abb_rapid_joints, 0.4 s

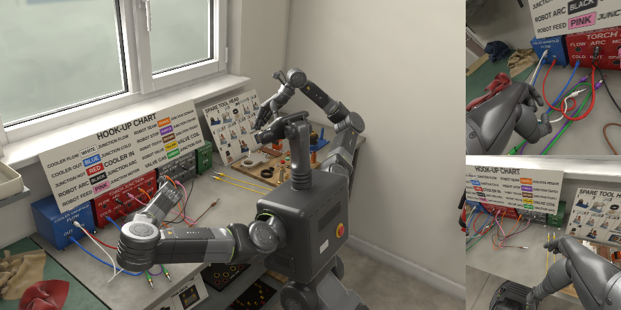R joints 143 72 -88 101 -58 95 -121, 395 -281 332, -27 55 -79, 94 -3 -34, 96, tips 15 -12 123, 21 106 124, 4 106 125, -13 107 122, -28 104 102. L joints 134 62 -123 126 -119 83 -61, 494 300 82, 17 -14 -98, -65 -76 0, 7, tips 18 -31 106, 18 -63 108, 6 -43 74, -9 -40 67, -21 -39 59. Torso joints 169. Base. Camera -432 937 974, 56 -68 -47, -77 -64 2
T_ROB_R: MoveAbsJ [142.9,71.7,-87.7,100.9,-58.2,95.3,-121.2], vmax, fine, tool0;
T_ROB_R: g_MoveTo 96.0;
T_ROB_R: Set_thumb [15.0,-12.1,123.1];
T_ROB_R: Set_index [21.1,105.7,124.2];
T_ROB_R: Set_middle [4.0,106.3,125.3];
T_ROB_R: Set_ring [-12.5,106.7,121.6];
T_ROB_R: Set_little [-28.1,104.4,102.2];
T_ROB_L: MoveAbsJ [133.7,61.5,-122.8,126.0,-118.6,82.8,-60.6], vmax, fine, tool0;
T_ROB_L: g_MoveTo 6.8;
T_ROB_L: Set_thumb [17.8,-31.1,106.3];
T_ROB_L: Set_index [17.8,-62.7,107.6];
T_ROB_L: Set_middle [6.4,-43.1,73.8];
T_ROB_L: Set_ring [-9.5,-40.1,66.6];
T_ROB_L: Set_little [-20.9,-39.1,59.5];
Set_torso [169.1];
Set_base [0.0,0.0,0.0];

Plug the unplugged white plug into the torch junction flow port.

T_ROB_R: MoveAbsJ [143.1,71.6,-87.6,100.8,-58.1,95.5,-121.1], vmax, fine, tool0;
T_ROB_R: Set_thumb [14.9,-12.0,123.1];
T_ROB_L: MoveAbsJ [124.8,65.2,-124.3,127.4,-129.8,73.7,-64.6], vmax, fine, tool0;
T_ROB_L: g_MoveTo 7.3;
T_ROB_L: Set_thumb [17.6,-30.7,105.9];
T_ROB_L: Set_index [17.8,-62.4,107.5];
T_ROB_L: Set_middle [6.4,-43.2,74.0];
T_ROB_L: Set_little [-20.7,-39.1,59.6];
Set_torso [167.8];
Set_base [0.1,0.0,0.0];
